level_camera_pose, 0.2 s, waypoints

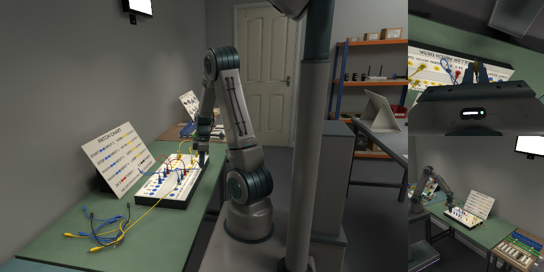R -34 498 1051, -9 100 0, 11 1 -99, 11. Base. Camera 639, -1 32 95, 100 5 0
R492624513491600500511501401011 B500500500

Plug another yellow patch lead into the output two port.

R492624514490600500507501400000
